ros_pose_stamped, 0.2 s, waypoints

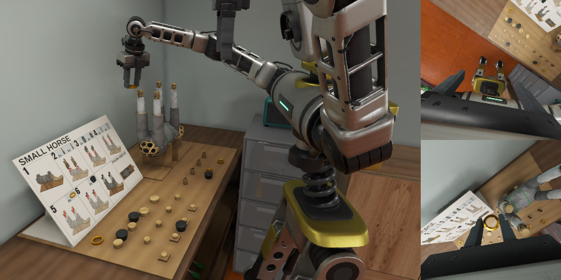R 569 -427 396, 18 -16 -97, -68 -74 0, 34. L 274 56 582, 0 0 -100, 0 -100 0, 110. Base. Camera 333 674 648, -6 -92 -40, -100 5 3
right_pose: {position: {x: 0.5690, y: -0.4273, z: 0.3962}, orientation: {x: 0.925, y: -0.360, z: 0.113, w: 0.044}}
right_gripper: {position: 0.0338}
left_pose: {position: {x: 0.2740, y: 0.0559, z: 0.5818}, orientation: {x: 1.000, y: 0.000, z: 0.000, w: 0.001}}
left_gripper: {position: 0.1100}
base: {forward: 0.0000, left: 0.0000, turn_left: 0.000}

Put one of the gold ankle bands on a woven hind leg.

right_pose: {position: {x: 0.5582, y: -0.4574, z: 0.4121}, orientation: {x: 0.925, y: -0.361, z: 0.115, w: 0.045}}
right_gripper: {position: 0.0308}
left_pose: {position: {x: 0.2738, y: 0.0558, z: 0.5819}, orientation: {x: 1.000, y: 0.000, z: 0.000, w: 0.001}}
